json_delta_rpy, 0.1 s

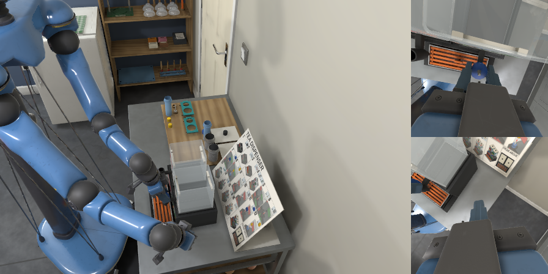R 684 -333 200, 24 52 -82, 91 -42 0, 0. L 555 -164 164, 29 13 -95, 39 -92 0, 34. Base. Camera 785 -861 1194, -8 71 -70, 99 14 3

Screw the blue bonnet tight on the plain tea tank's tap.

{"left": {"position": {"x": 0.1, "y": -0.1, "z": -0.1}, "rotation": {"roll": 0.0, "pitch": 0.0, "yaw": -7.7}, "grip": 0.31}}
